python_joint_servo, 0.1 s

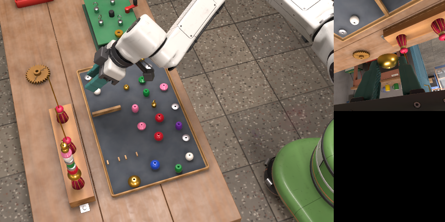R joints 90 96 -102 117 52 -58 71, 827 -374 161, 56 -32 -77, 49 87 -1, 33. Torso joints 388. Base. Camera 996 369 1095, -26 -50 -83, -89 46 0
arm.servo_j([1.566, 1.676, -1.777, 2.034, 0.904, -1.016, 1.234])
arm.gripper.move(0.033)
torso.move(0.388)
base.move(0.000, 0.000, 0.000)

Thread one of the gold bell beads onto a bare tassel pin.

arm.servo_j([1.514, 1.735, -1.722, 2.026, 1.016, -0.989, 1.144])
arm.gripper.move(0.031)
torso.move(0.389)
